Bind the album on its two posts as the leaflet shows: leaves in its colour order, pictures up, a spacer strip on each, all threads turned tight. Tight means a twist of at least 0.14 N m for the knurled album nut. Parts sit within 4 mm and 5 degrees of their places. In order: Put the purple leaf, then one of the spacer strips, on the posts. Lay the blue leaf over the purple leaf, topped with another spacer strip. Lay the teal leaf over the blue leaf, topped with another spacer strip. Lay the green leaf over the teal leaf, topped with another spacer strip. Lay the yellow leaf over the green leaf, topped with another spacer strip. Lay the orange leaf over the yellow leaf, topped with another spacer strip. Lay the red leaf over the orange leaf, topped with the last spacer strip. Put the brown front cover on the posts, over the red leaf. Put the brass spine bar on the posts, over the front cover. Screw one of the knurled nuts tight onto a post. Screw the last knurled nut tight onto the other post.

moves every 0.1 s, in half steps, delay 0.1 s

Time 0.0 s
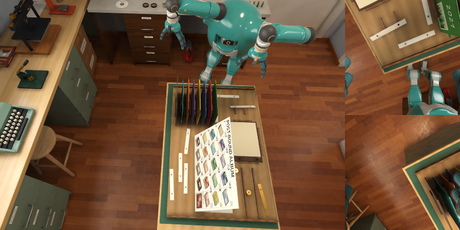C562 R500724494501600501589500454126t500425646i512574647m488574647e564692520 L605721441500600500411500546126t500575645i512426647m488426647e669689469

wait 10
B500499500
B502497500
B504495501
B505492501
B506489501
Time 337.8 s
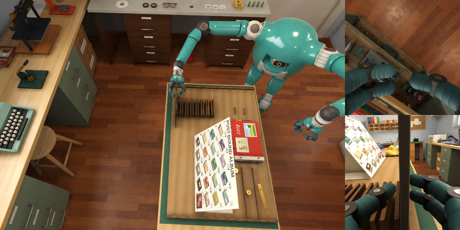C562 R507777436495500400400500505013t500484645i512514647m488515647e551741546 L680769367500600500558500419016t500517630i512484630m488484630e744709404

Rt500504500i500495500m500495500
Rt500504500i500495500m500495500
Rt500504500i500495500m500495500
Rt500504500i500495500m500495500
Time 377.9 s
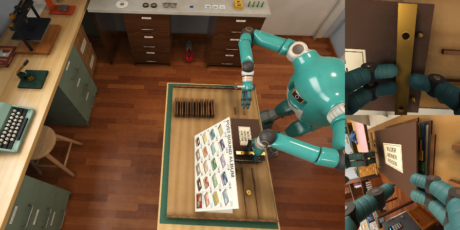C562 R613772414500550414501586550020t500481645i512518647m488518646e625747538 L609784344500600500497500400012t500516630i512487631m488487631e676713314

hold
L501500490
L501502482
L499504477
L499504480499498501500
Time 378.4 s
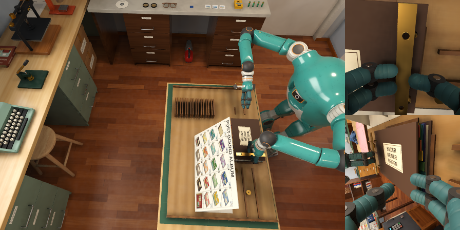C562 R613772414500550414501586550020t500481645i512518647m488518646e625747538 L609784341500600500497500400012t500516630i512487631m488487631e677713313

L499506486
L500510494
L500512500
L500510503e497498503
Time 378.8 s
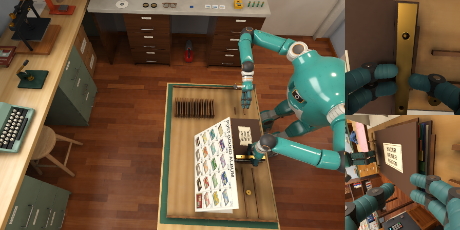C562 R613772414500550414501586550020t500481645i512518647m488518646e625747538 L609786339500600500498500400012t500516630i512487631m488487631e678714312

L500506500e500494503
L500500500
hold
hold
L500504500500502500500
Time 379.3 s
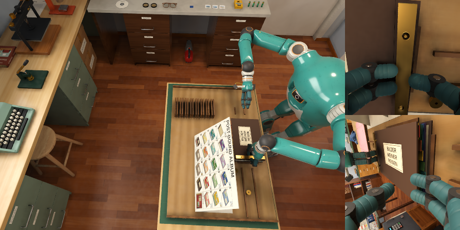C562 R613772414500550413501587550020t500481645i512518647m488518646e625747538 L609787339500600500498500400012t500516630i512487631m488487631e678713313

L500508500t500495498i500505498m500504498
Lt500498499i500502499m500501499
L501502501t500501500i500499500m500499500
Lt500502500i500497500m500497500
